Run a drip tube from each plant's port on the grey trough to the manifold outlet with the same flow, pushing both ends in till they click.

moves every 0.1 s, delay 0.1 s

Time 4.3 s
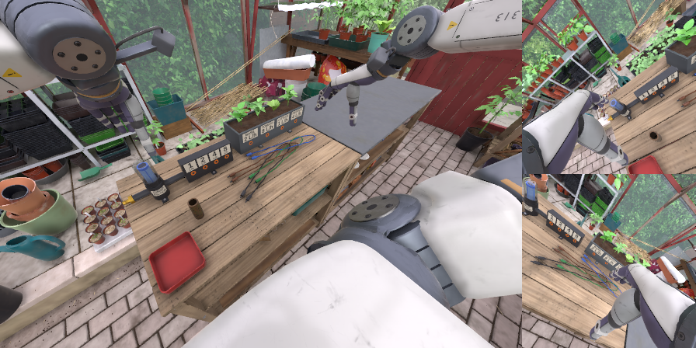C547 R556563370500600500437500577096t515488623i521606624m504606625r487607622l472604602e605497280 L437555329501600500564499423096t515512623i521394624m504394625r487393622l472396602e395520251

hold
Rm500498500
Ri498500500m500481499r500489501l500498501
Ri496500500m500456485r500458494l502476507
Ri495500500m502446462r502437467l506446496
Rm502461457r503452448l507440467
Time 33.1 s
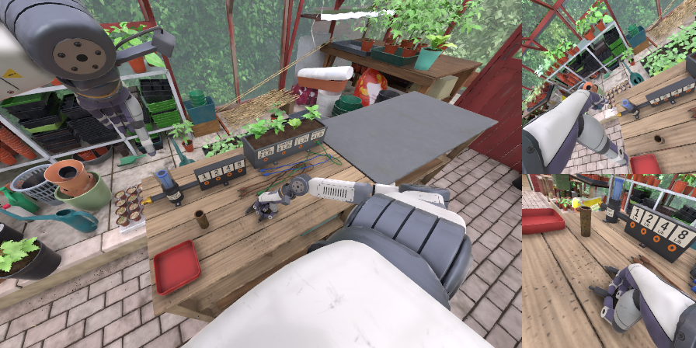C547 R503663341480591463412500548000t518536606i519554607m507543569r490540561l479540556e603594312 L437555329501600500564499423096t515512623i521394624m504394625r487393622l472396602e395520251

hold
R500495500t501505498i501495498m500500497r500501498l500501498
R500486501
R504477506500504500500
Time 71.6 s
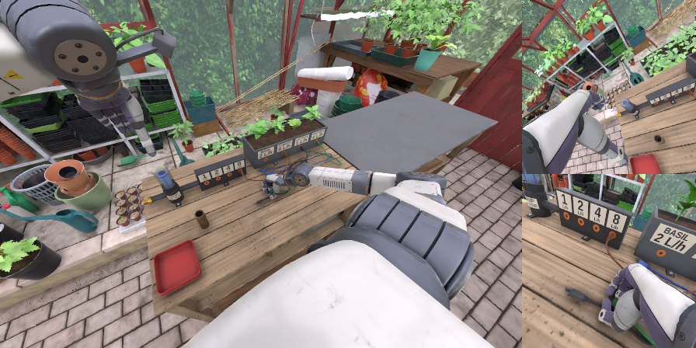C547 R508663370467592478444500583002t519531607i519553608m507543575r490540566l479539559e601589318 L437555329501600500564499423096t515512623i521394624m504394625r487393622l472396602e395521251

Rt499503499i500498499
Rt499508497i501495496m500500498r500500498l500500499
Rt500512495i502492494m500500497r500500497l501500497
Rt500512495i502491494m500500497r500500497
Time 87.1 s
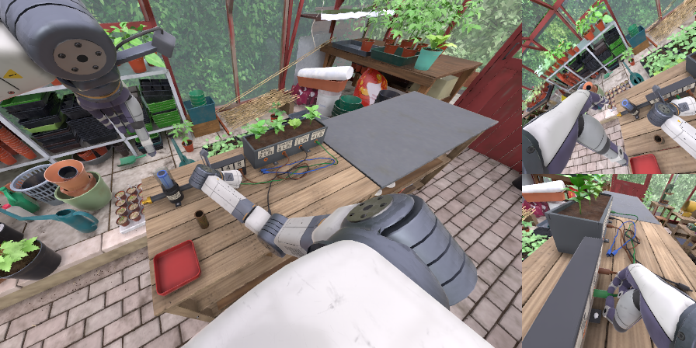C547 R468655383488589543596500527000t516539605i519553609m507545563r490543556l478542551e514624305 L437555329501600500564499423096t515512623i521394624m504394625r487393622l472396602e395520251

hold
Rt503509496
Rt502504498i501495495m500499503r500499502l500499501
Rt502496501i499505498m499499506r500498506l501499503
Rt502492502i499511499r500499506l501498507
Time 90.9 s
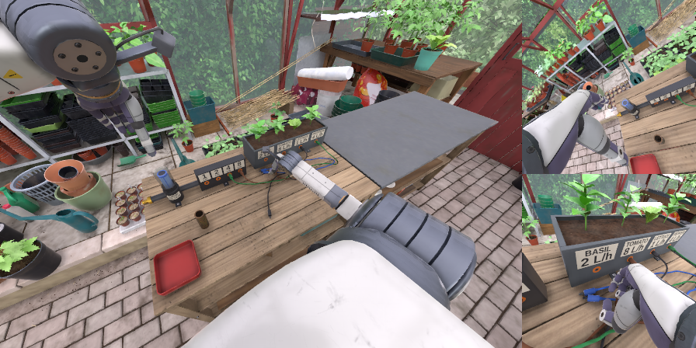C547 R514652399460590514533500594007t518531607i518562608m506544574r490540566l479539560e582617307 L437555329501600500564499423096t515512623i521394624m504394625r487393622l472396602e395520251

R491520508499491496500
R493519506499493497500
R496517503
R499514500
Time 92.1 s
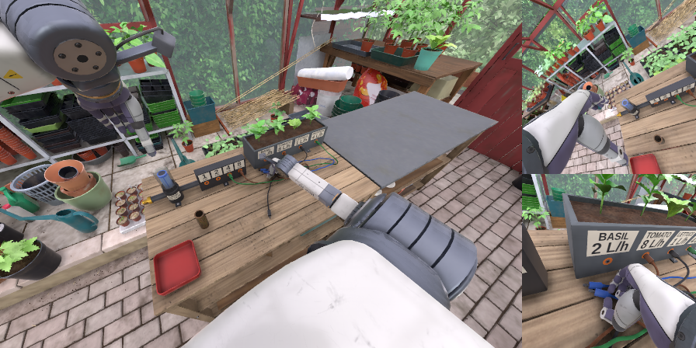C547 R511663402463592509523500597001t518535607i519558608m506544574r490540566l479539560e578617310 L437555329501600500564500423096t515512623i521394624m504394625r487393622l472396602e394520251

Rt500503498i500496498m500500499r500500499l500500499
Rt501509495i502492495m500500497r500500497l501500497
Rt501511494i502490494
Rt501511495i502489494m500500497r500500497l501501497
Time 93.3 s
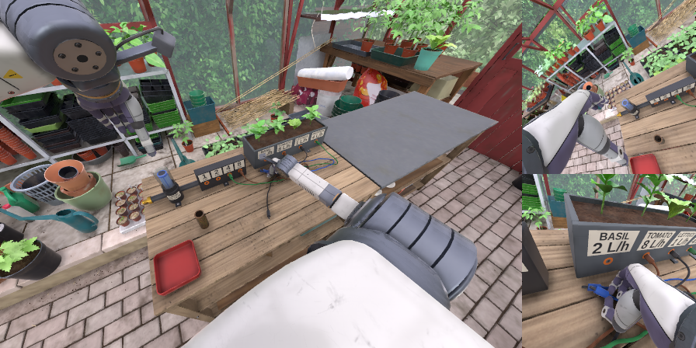C547 R511663402463593509522500598000t517537606i519554607m506544565r490541558l479541553e579617310 L437555329501600500564499423096t515512623i521394624m504394625r487393622l472396602e394520251

R501492497m500501498r500501499l500501499
R502484492500502500500
R501478481500505500500e510499492
R500477469500509501500t502511494r499501499e509504484
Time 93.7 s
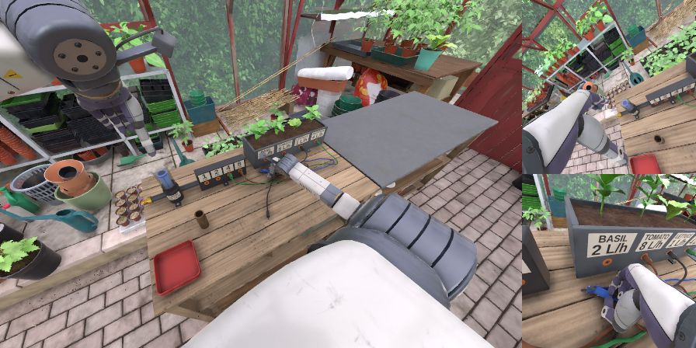C547 R512660400463593509522500597000t517537606i519553607m506545563r490542557l478542551e580616310 L437555329501600500564499423096t515512623i521394624m504394625r487393622l472396602e395520251

R498476456500513501500e505510476
R493478451500516501500e495517472
R481483450500518501500e479523475
R469489453501519501500e463527480
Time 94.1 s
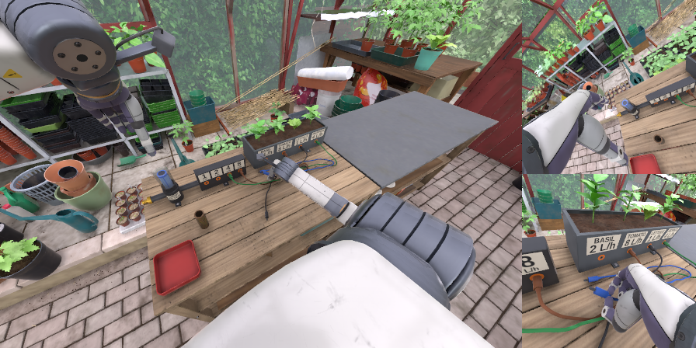C547 R510650383464592516540500592000t517537606i519553607m506545562r490543556l478542551e580622299 L437555329501600500564499423096t515512623i521394624m504394625r487393622l472396602e394520251

R458495458501518501500e451527485
R453498462500518500500e443524488
R450500463500517500500e437521489
R449500465500517501500e436516488
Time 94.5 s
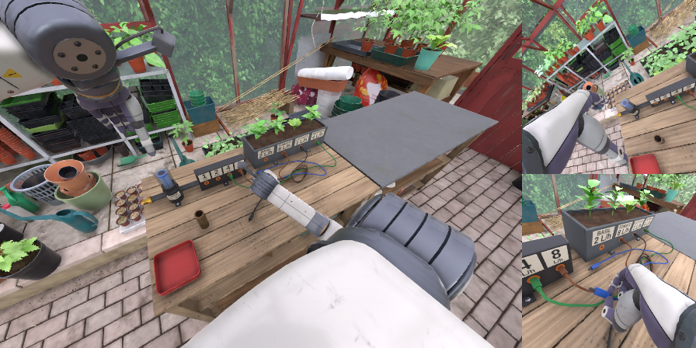C547 R497648369468591524559500581000t517537606i519554607m506545562r489543556l478542551e565630295 L437555329501600500564499423096t515512623i521394624m504394625r487393622l472396602e395520251

R449503470500518501500e434511489
R448504480500519501500e432505493
R449509498501519501500e432498500
R453513515501519501500e435491508
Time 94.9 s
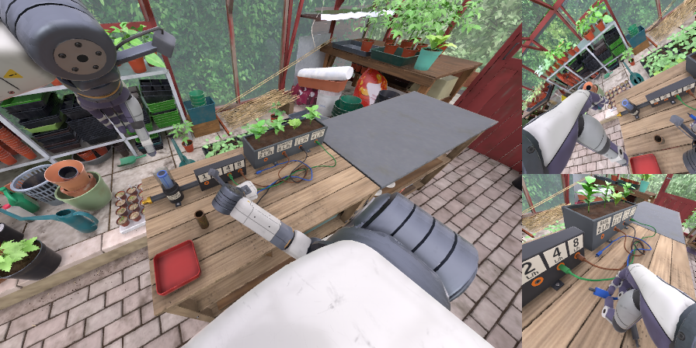C547 R475649358474591533579500561000t517537606i519554607m506545562r489543556l478542551e533634291 L437555329500600500564500423096t515512623i521394624m504394625r487393622l472396602e394520251

R462514526500516500500
R471513529500513500500
R478511525500510501500
R485508518500508501500e479487516
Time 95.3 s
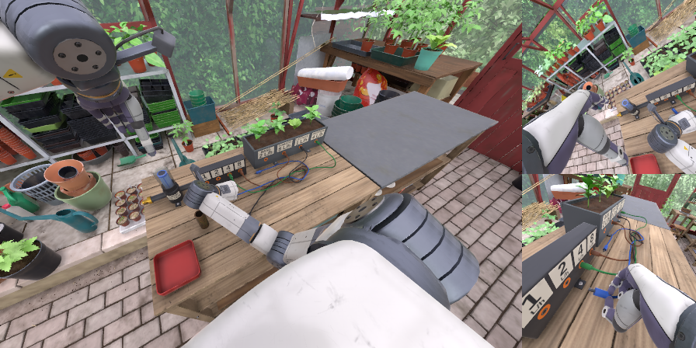C547 R461654368482591538590500544000t517537606i519554607m506545562r489543556l478542551e515628296 L437555329501600500564499423096t515512623i521394624m504394625r487393622l472396602e395520251

R492504510e491492512
Re498496507
hold
hold
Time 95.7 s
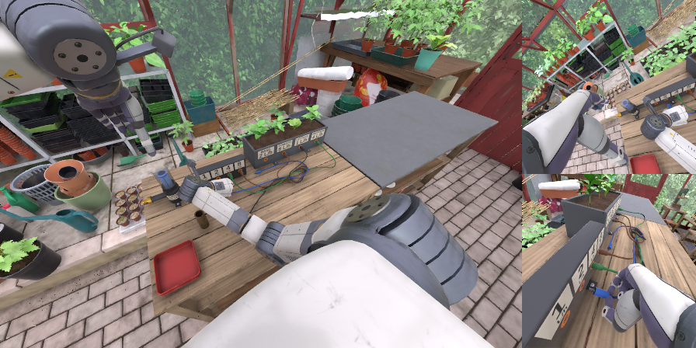C547 R458656371483591539592500539000t517537606i519554607m506545562r489543556l478542551e512626299 L437555329501600500564499423096t515512623i521394624m504394625r487393622l472396602e395520251

hold
R497504504502505500500e496496507
R496507508503509501500e492492512
R495505510503509501500e490490513
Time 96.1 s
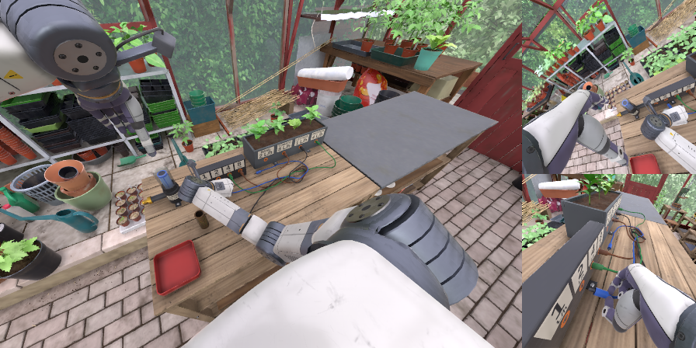C547 R458656372484590540593500537000t517537606i519554607m506545562r489543556l478542551e512626300 L437555329501600500564500423096t515512623i521394624m504394625r487393622l472396602e394520251

R496501509501505500500e491492508
R497495505500502500500
R498492502
R498490501
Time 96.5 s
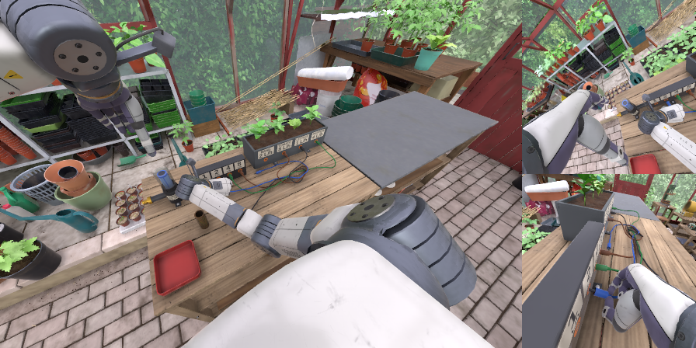C547 R457657375487589543596500529000t516538606i519554607m506545562r489543556l478542551e509623304 L437555329501600500564499423096t515512623i521394624m504394625r487393622l472396602e394520251

R497490503
R495492505
R493495508
R493497509
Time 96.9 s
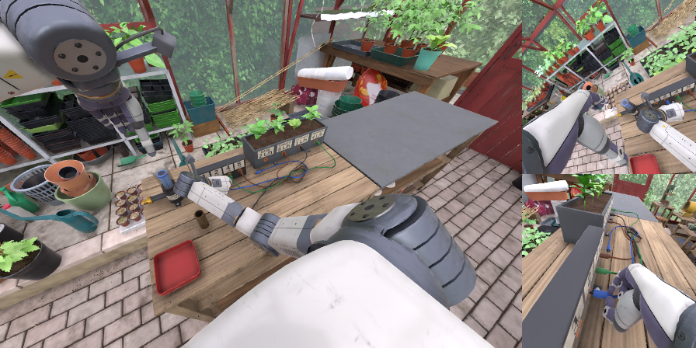C547 R456654376487589543596500529000t516538606i519554608m506545562r489543556l478542551e507622305 L437555329500600500564500423096t515512623i521394624m504394625r487393622l472396602e394520251

R492497511e496492511
R491498511e496491514
R489498512e495491514
Re495493509
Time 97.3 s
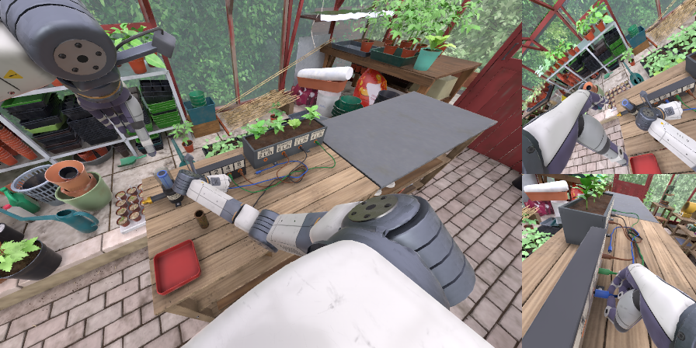C547 R454654378487589543596500529000t514540604i519556608m506545562r489543556l478542551e506620309 L437555330500600500564500423096t515512623i521394624m504394625r487393622l472396602e394521252

hold
hold
hold
R495499506
R497500503
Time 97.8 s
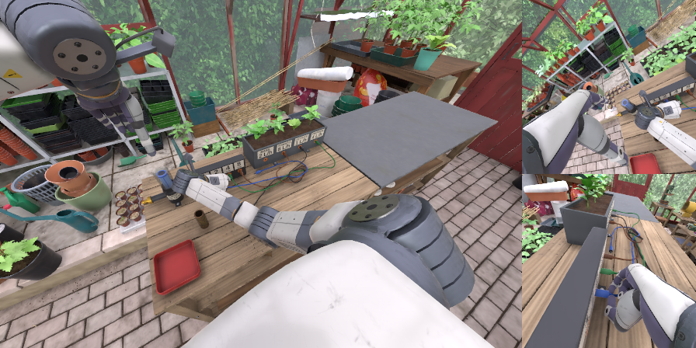C547 R454654378487589543596500528000t513541604i518556608m506545562r489543556l478542551e506620309 L436555330500600500564500423096t515512623i521394624m504394625r487393622l472396602e394520252

R499500500
R501500497
R501500497
hold
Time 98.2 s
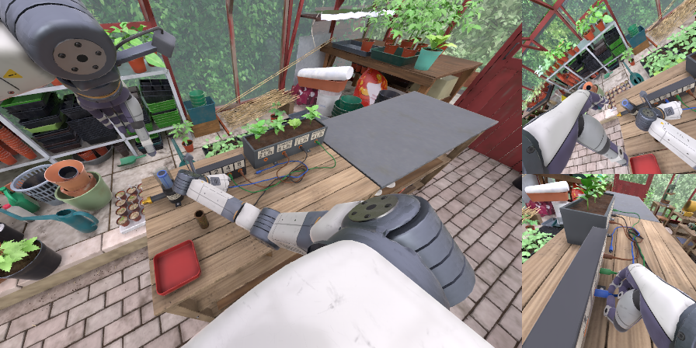C547 R455654377487589543596500529000t515540604i519555608m506545562r489543556l478542551e508621308 L437555329501600500564499423096t515512623i521394624m504394625r487393622l472396602e394520251

hold
Rt503508496i502488493
Rt503504498i502493495m500500503r500500502l501499501
Rt502496501i500502498m500499506r500499504l500499503
Rt501491502i498508499m500499510r500499506l501498504
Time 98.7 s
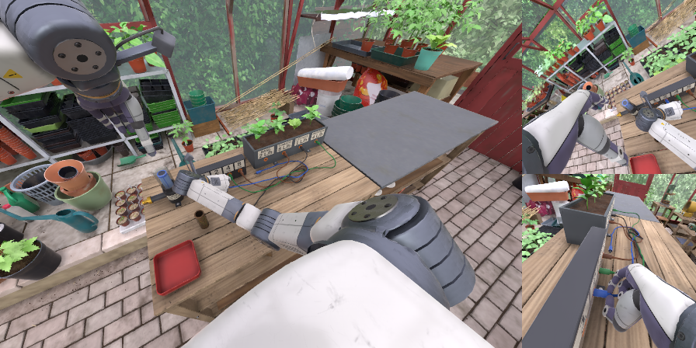C547 R455654377487589543596500529000t517539605i521555609m506545563r490542557l478542551e508621308 L437555329501600500564499423096t515512623i521394624m504394625r487393622l472396602e394520251

Rt501490502i498509499m500499508r500499504l501497505
Rt501491502i498507500m500500505l501499505
Rt500497500i499503500r500500502l500500504
Ri499500500r500500502l500500502
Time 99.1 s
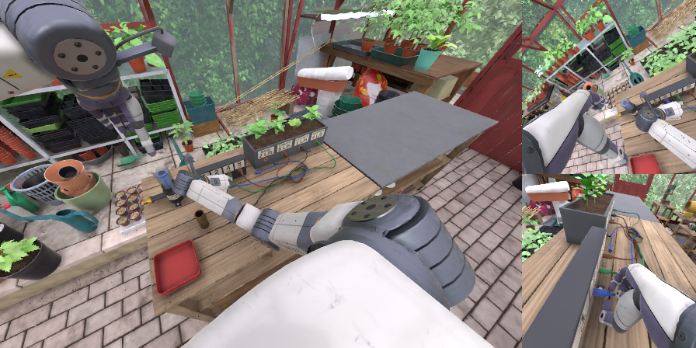C547 R455654376487589543596500529010t518529607i518564607m506543573r490541562l479539557e508621308 L437555329501600500564499423096t515512623i521394624m504394625r487393622l472396602e395520251

Rt500501500r500500502
Rm500500501r500500502
hold
Rr500499501
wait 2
R504488496501499500500t500502499i500498499
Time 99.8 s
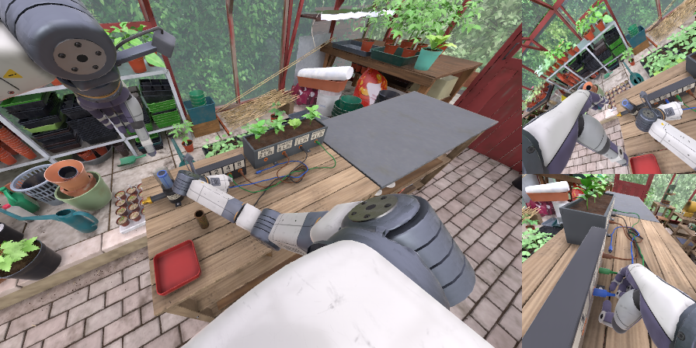C547 R455654376487589543596500529010t518529607i518565608m506543574r490540566l478539559e508621307 L437555329501600500564499423096t515512623i521394624m504394625r487393622l472396602e395520251

R510478492501497500500t500505498i501495498m500500498r500500498l501501499
R523478487501495501500t500502499i500498499m500500499r501500500l501500500
R536487485501494501500t501505498i501496498m500500498r500500498l500500498
R547495491502494501500t500500501i500500501m500500501r500500501l500500501e553518495
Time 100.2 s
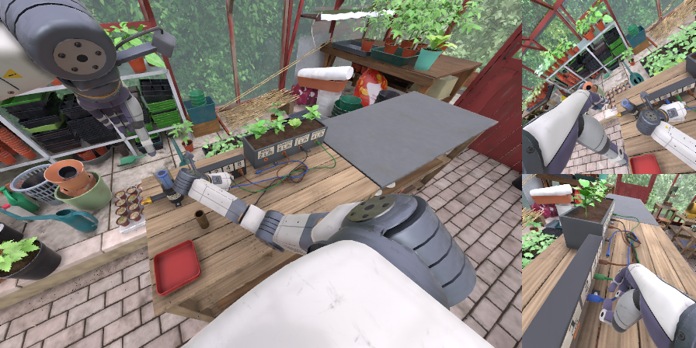C547 R459648374485589544595500533005t518533605i518561606m506543573r490540565l479539559e513623307 L437555329501600500564499423096t515512623i521394624m504394625r487393622l472396602e395520251

R551498502502493501500t500503499i500496499m500500499r500500499l500500499
R551500516502493500500t499497502i499502502m500500502r500500502l500500501
R547501524502494500500
R545502529502495501500t500497501e546497507
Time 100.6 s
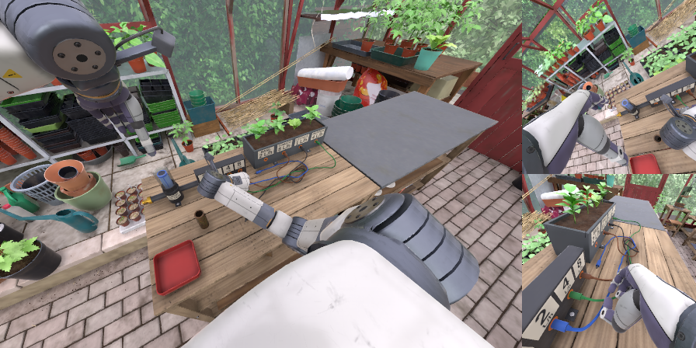C547 R478646374479587544591501541002t518534605i518560606m506543573r490540565l479539559e534629305 L437555329501600500564499423096t515512623i521394624m504394625r487393622l472396602e394520251

R545503531502494501500e547494507
R545503532502494501500e545492507
R542506533501494501500e540492505
R535509533502495501500e533491505
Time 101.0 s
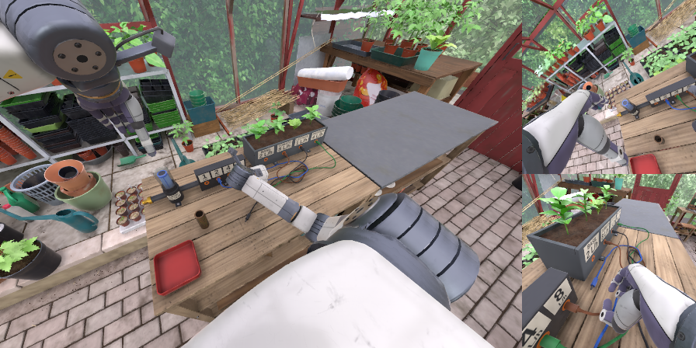C547 R495647385475586544588500548006t518532606i518562608m506543574r490540566l478539559e552627308 L437555329501600500564499423096t515512623i521394624m504394625r487393622l472396602e394520251

R528511531502495500500
R522512526501496500500
R517509521501497500500
R509506512
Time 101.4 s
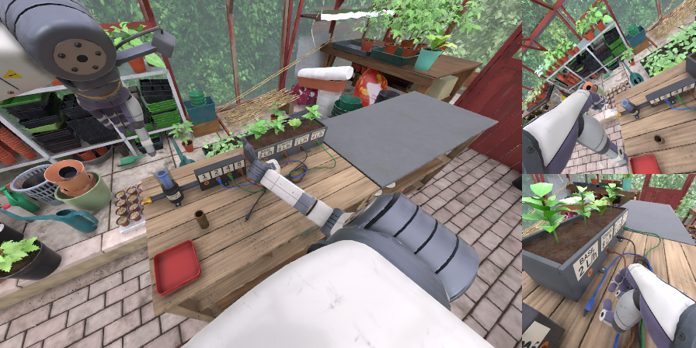C547 R507651397471585544584500554006t518532606i518562608m506543574r490540566l478539559e563624310 L437555329501600500564499423096t515512623i521394624m504394625r487393622l472396602e394520251

R503503505
hold
hold
hold
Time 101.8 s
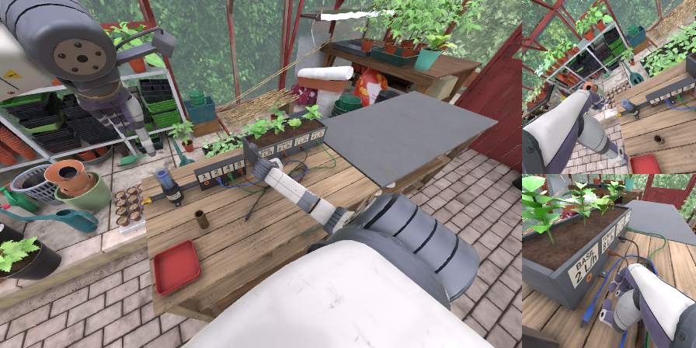C547 R509653400471585544583500555006t518532606i518562608m506543574r490540566l478539559e564623310 L437555329501600500564499423096t515512623i521394624m504394625r487393622l472396602e394520251

R495504510500499500500
R489508520
R485512527
R485515525
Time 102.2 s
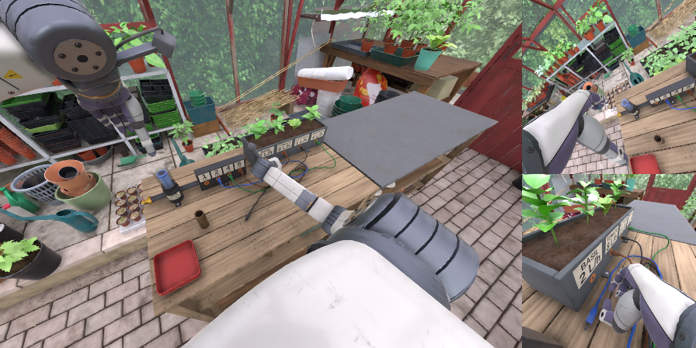C547 R507654404470585544583500556006t518532606i518562608m506543574r490540566l478539559e561623312 L437555329500600500564500423096t515512623i521394624m504394625r487393622l472396602e394520251

R490518517
R495520507e493499503
R502515496500500501500
R507508489
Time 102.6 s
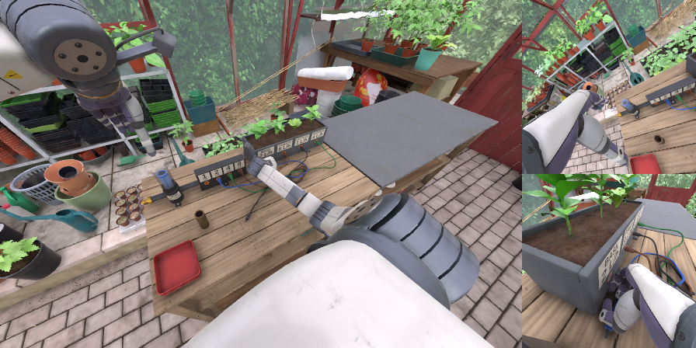C547 R503661411471585544583500556006t518532606i518562608m506543574r490540566l478539559e554623315 L437555329501600500564499423096t515512623i521394624m504394625r487393622l472396602e395520251

R511505481
R513503477499499499500t496499500
R511498480499494499500
R508492487500489499500t494498502
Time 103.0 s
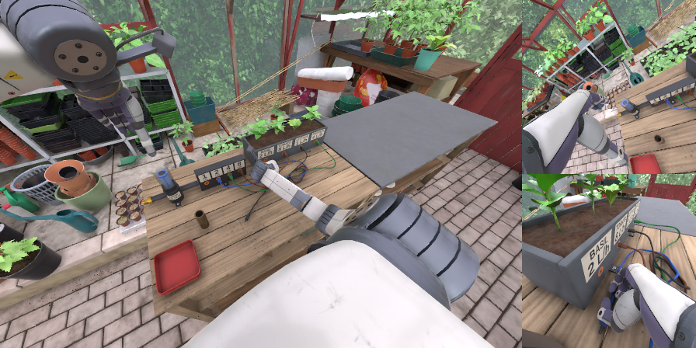C547 R507661405469585544582501557006t521532605i518562608m506543574r490540566l478539559e562624311 L437555330501600500564500423096t515512623i521394624m504394625r487393622l472396602e395521252

R505488494500484499500t495498502
R503486497500481498500t499499501
R501489498500479498500t501500500l501500500e532483506
R501493499500479498500t502501500
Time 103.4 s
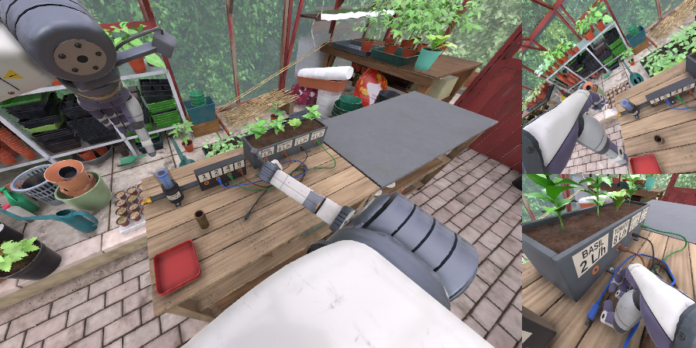C547 R508658402463585537571500571008t515531607i518562608m506543574r490540566l478539559e570621310 L437555329501600500564499423096t515512623i521394624m504394625r487393622l472396602e394520251

R501497500500479499500l501500501
R501497500499479499500
R501498499499479498500
R501497499500479498500
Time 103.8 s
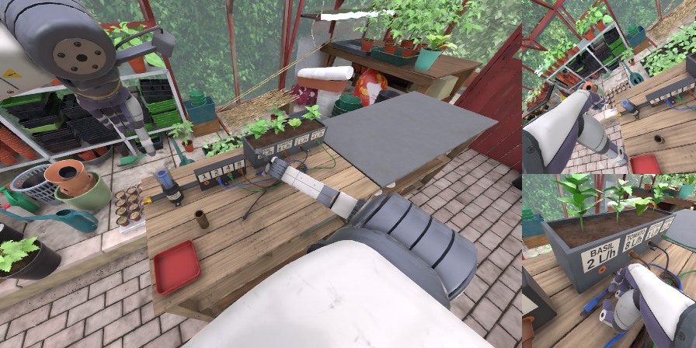C547 R508656401456586525548499588007t517531607i518562608m506543574r490540566l479539560e581614313 L437555329501600500564499423096t515512623i521394624m504394625r487393622l472396602e394520251

R501498499500479498500
R501498499500479498500e521470514
R500497499499479498500l500500499
R501498499499480499500
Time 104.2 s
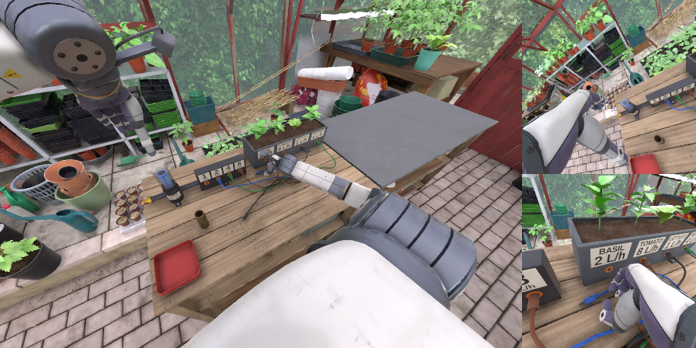C547 R508655400454588512522498598007t517531607i518562608m506543574r490540566l479539560e589604317 L437555329501600500564499423096t515512623i521394624m504394625r487393622l472396602e394520251

R501497499499479499500
R501498499500479498500
R500497499500479498500
R500498499500480498500
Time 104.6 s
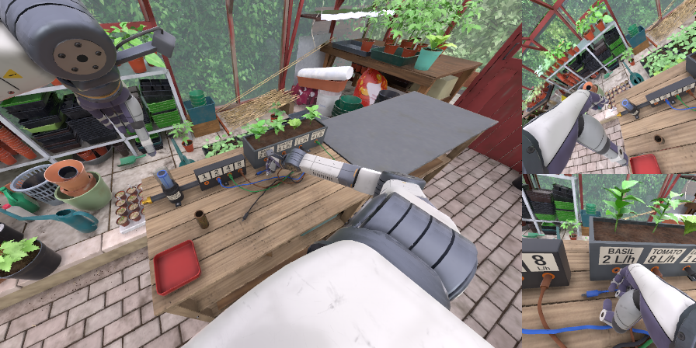C547 R508654399454589498493498600006t517532607i518562608m506543574r490540566l479539559e594592323 L437555329501600500564499423096t515512623i521394624m504394625r487393622l472396602e394520251

R501497499499479498500
R501498499499479498500
R501498499499480498500
R500498499500481499500
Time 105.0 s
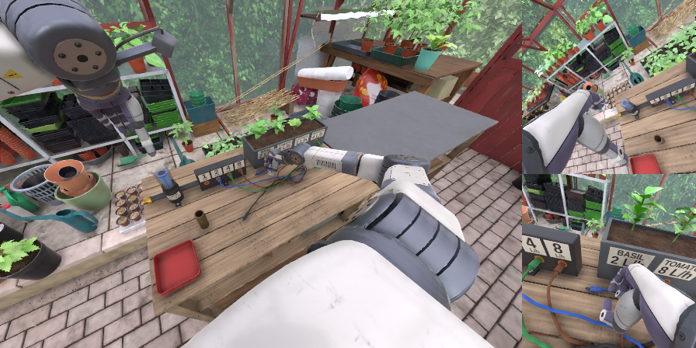C547 R509653398459590485466500594006t517532607i518562608m506543574r490540566l479539559e594583329 L437555329501600500564499423096t515512623i521394624m504394625r487393622l472396602e395520251

R499498499500487499500
hold
hold
hold
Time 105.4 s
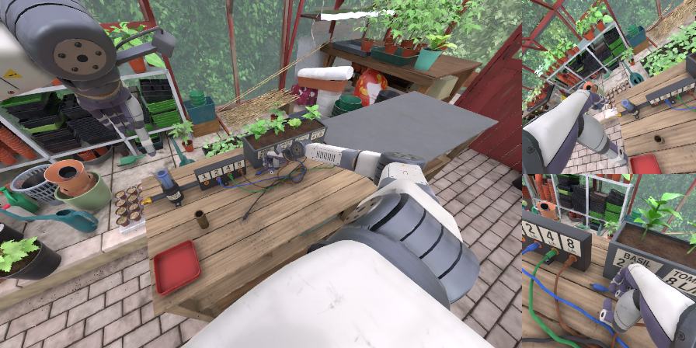C547 R509652398464591478450500587006t517532607i518562608m506543574r490540566l479539559e592584330 L437555329501600500564499423096t515512623i521394624m504394625r487393622l472396602e395520251

R499501500500508500500t500494500i499506500
R497503500500516500500t500492501i499507500
R494503500500520500500
R493503501500521500500t500497500
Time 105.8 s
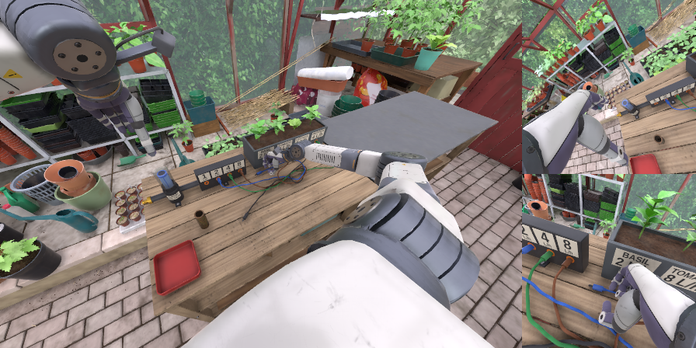C547 R508653398462591482459501591014t517527607i517567608m506543574r490540566l479539559e593583330 L437555329501600500564499423096t515512623i521394624m504394625r487393622l472396602e394520251

R493503501500522501500
R494503502500522501500t500500499
R495502502501522500500
R495502502501521500500
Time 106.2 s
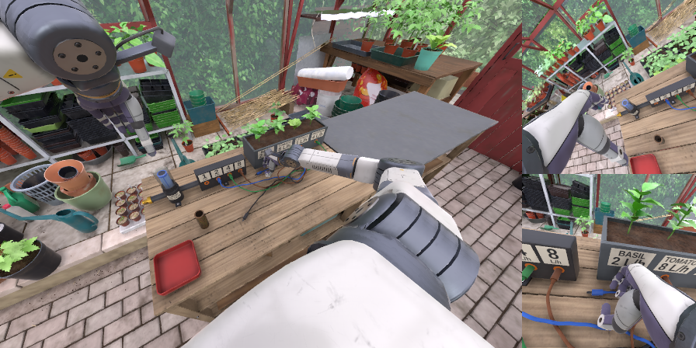C547 R506654398458590493486501599018t517524607i517569608m506543574r490540566l479539559e592588328 L437555329501600500564499423096t515512623i521394624m504394625r487393622l472396602e395520251

R495502502501522500500
R495503502500522500500
R495504501500521500500
R495505501500519500500
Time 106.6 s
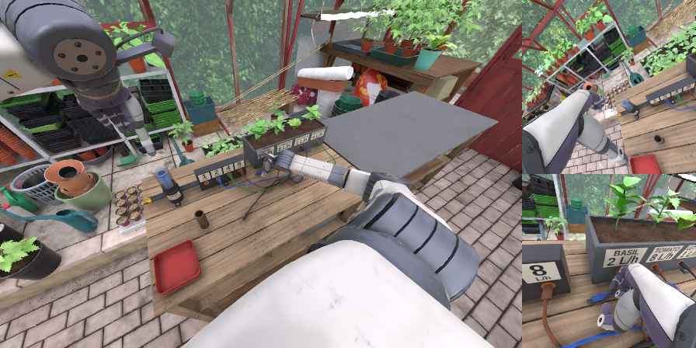C547 R504655400458590506515500599017t517524607i517569608m506543574r490540566l479539559e588599324 L437555329501600500564499423096t515512623i521394624m504394625r487393622l472396602e394520251

R495511503500514499500
R495516505500508499500
R496519504
R498517502500500500500
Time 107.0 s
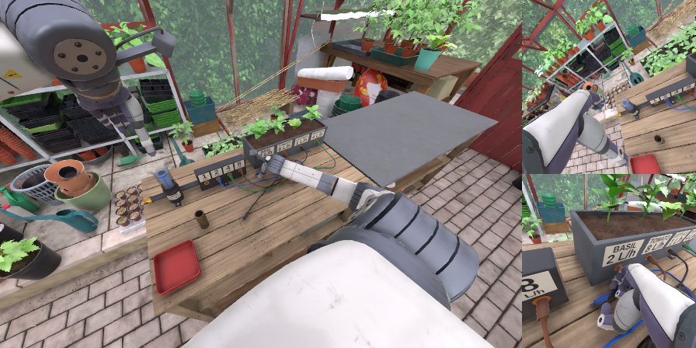C547 R502660402460591515535500594017t517524607i517569608m506543574r490540566l479539559e579608322 L437555329501600500564499423096t515512623i521394624m504394625r487393622l472396602e395520251

R501510498500492500500e507494501
R505504495500484500500e518483504
R507501493500480500500e523477505
R507501494500479500500t500504500i501496500e521477506
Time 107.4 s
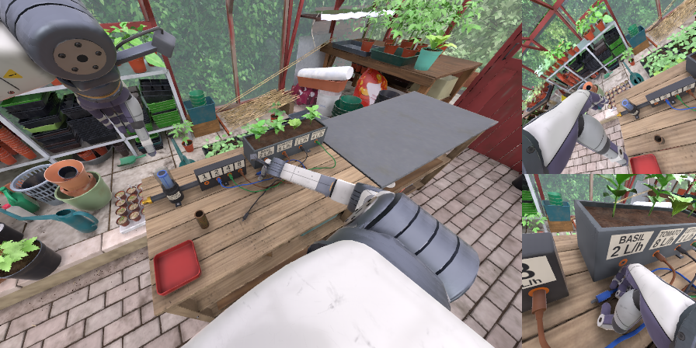C547 R502663401459591511525500597017t518524606i517569608m506543574r490540566l479539559e582606322 L437555329501600500564499423096t515512623i521394624m504394625r487393622l472396602e395520251

R505501495500479500500t500504499i501496499m500500499r500500499e516476509
R504501497500478500500t500508498i501492497m500500497r500500497l500500498
R503501498500479500500t500510497i501490496l500500497
R504501499500479501500m500500497r500500497
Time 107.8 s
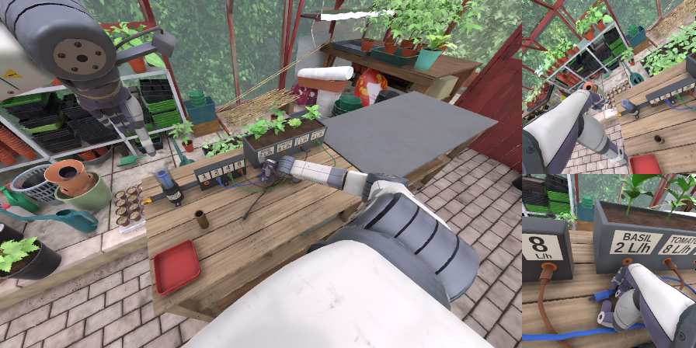C547 R504663398458591499497500600010t518529605i518564606m506543573r490540565l479539559e588596325 L437555329501600500564499423096t515512623i521394624m504394625r487393622l472396602e395520251

R504500499500479501500i501496499m500500497r500500497l501501497
R504499499500480500500t500499501i500501502m500500497r500500497
R503499500500487500500t499495502i499504503m500500497r500500497l500501498
R501500500500494500500t499497502i499503502m500501498r500501499
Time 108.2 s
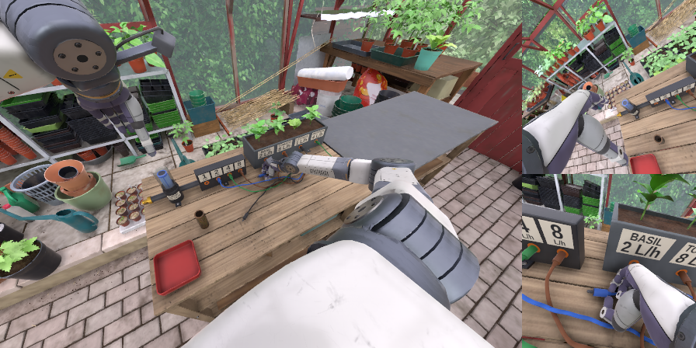C547 R505663397460591487470500595000t518536604i519559605m507543569r490540561l479540555e590587331 L437555329501600500564500423096t515512623i521394624m504394625r487393622l472396602e394520251

R500500500i499501501m500501501r500501501l500500501
Rm500500503r500501503l500499503
Rm500500504
Rr499500503l500500502
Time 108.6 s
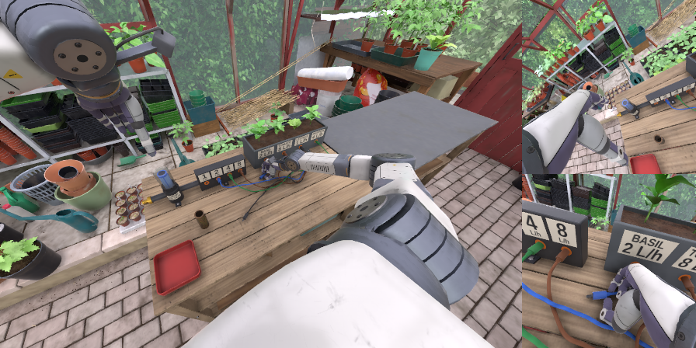C547 R506663397460591486465500594005t518533606i518562607m507544569r491541561l479540555e590585332 L437555329501600500564500423096t515512623i521394624m504394625r487393622l472396602e395520251

Rm500500502
Rl500500501
hold
R500501499500499500500
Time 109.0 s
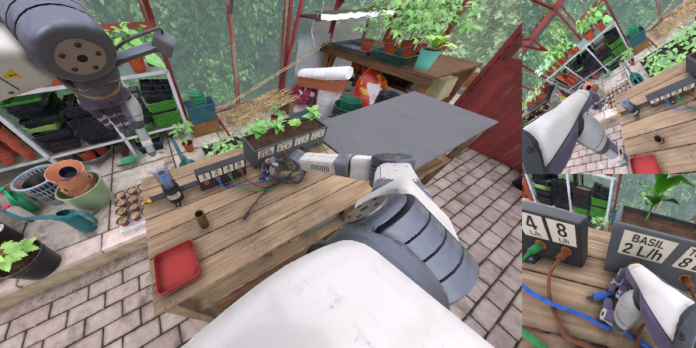C547 R506663397460591485465500594005t518533606i518562607m507543572r490540564l478540558e590585332 L437555329501600500564499423096t515512623i521394624m504394625r487393622l472396602e395520251

R500502499500492500500m500500501l501500501
R500502500499485500500t500498500i500501500m500500502r500500501
R500502501499481500500t500498501r500500502l500500501
R499502501500480500500i500501501
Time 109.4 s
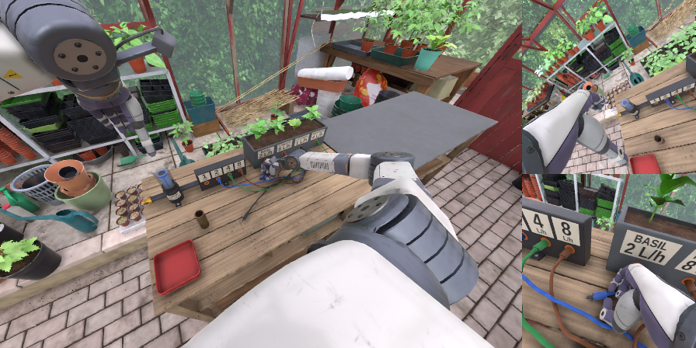C547 R506663397462591482457500590005t518533606i518562607m507543573r490540564l479539558e589585333 L437555330501600500564500423096t515512623i521394624m504394625r487393622l472396602e394520251

R498502500500480500500t499498501
R498502500500481500500
R498502500500487500500
R499502500500493500500i499501501r501500501
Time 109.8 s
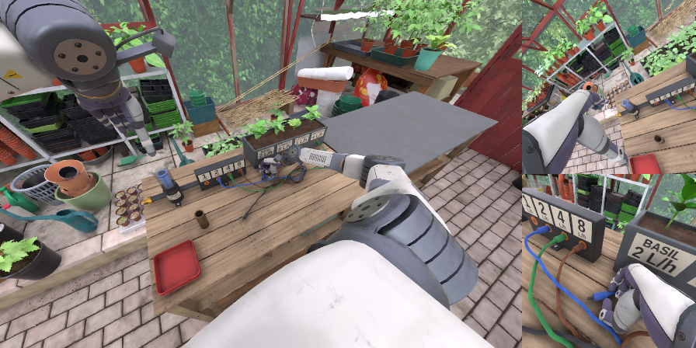C547 R506663397468591473435500576007t518532606i518562607m507543574r490540566l478539559e584589333 L437555329501600500564500423096t515512623i521394624m504394625r487393622l472396602e394520251

hold
Rt499504501i500496501r500500501
Rt499504500
Rt500504500i501495500
